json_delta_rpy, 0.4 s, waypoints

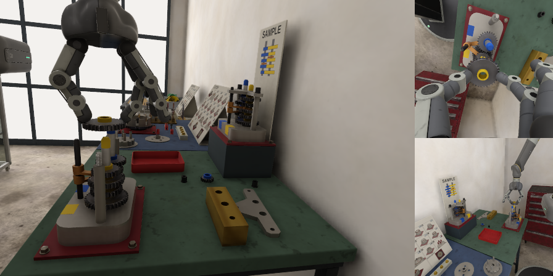R 354 -245 226, 2 0 -100, 100 3 2, 46, tips 0 -34 176, 30 94 176, 0 35 178, -30 98 175. Base. Camera 356 -711 300, 37 89 -25, 93 -37 8

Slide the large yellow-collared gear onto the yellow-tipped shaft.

{"arm": {"position": {"x": 1.0, "y": 0.3, "z": -15.7}, "rotation": {"roll": 0.1, "pitch": 0.6, "yaw": 0.0}, "grip": 0.20, "thumb": {"thumb_x": 0.0, "thumb_y": 13.8, "thumb_z": -3.9}, "index": {"index_x": 0.0, "index_y": 0.1, "index_z": -0.1}, "middle": {"middle_x": 0.0, "middle_y": -24.3, "middle_z": -7.3}, "ring": {"ring_x": 0.0, "ring_y": -0.2, "ring_z": 0.1}}}
